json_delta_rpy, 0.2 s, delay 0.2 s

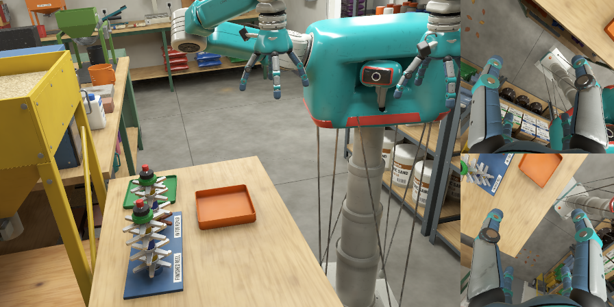R 331 -345 1322, 1 -1 -100, 0 100 -1, 126, tips 0 -73 123, 72 0 123, 0 72 123, -72 0 123. L 414 -17 1307, 0 0 -100, 0 -100 0, 126, tips 0 73 123, 73 0 123, 0 -73 123, -73 0 123. Base. Camera 1207 -419 1597, -89 -4 -46, -1 100 -8

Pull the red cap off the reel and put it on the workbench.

{"base": {"forward": -32.8, "left": 1.1, "turn_left": -3.7}}
